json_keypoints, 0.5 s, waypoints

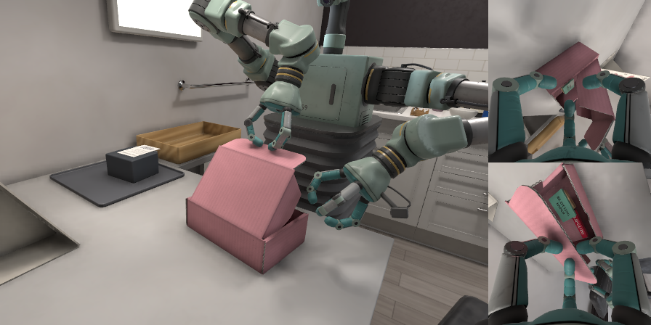R 449 50 194, 36 -3 -93, -39 90 -18, 24, tips 0 -20 133, 18 10 133, -18 10 133. L 481 200 101, 51 -55 -66, 86 31 40, 43, tips 0 30 132, 26 -15 133, -25 -15 133. Base. Camera 978 379 381, -76 -56 -34, -61 79 5
{"right": {"points": [405.5, 53.5, 305.6, 457.7, 29.6, 197.9, 440.5, 69.8, 189.8], "thumb": [0.0, -20.2, 133.0], "index": [17.6, 10.1, 133.0], "middle": [-17.5, 10.0, 133.0]}, "left": {"points": [419.9, 265.6, 180.9, 508.3, 209.7, 114.1, 453.9, 190.1, 88.5], "thumb": [0.0, 29.8, 132.5], "index": [25.5, -15.0, 132.9], "middle": [-25.3, -15.1, 132.6]}, "base": [0.0, 0.0, 0.000]}

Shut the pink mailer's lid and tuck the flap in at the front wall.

{"right": {"points": [406.1, 53.3, 305.1, 458.2, 29.6, 197.3, 441.0, 69.6, 189.3], "thumb": [0.0, -19.6, 132.7], "index": [17.0, 9.6, 132.6], "middle": [-17.5, 10.0, 132.0]}, "left": {"points": [420.5, 272.2, 181.1, 508.9, 216.3, 114.3, 454.1, 196.6, 88.6], "thumb": [0.0, 30.0, 132.5], "index": [25.7, -15.0, 132.8], "middle": [-25.6, -15.4, 132.8]}, "base": [0.0, -0.1, 0.000]}
